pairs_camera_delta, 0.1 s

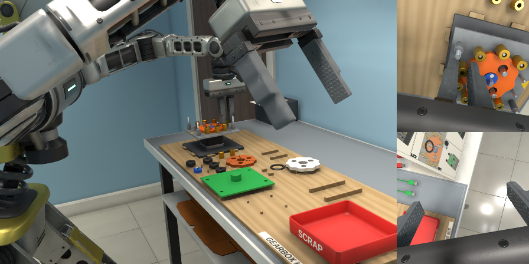R 115 -31 410, 47 87 -15, -68 25 -69, 110. L 82 -38 1172, 8 96 28, -93 18 -33, 13. Base. Camera 378, -8 -96 -27

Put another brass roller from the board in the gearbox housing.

R: position x=+0 y=+0 z=+0 rotation rx=+0.1 ry=-0.1 rz=+0.1 | L: position x=+1 y=+6 z=+2 rotation rx=+0.0 ry=+0.0 rz=-0.1 grip=-13
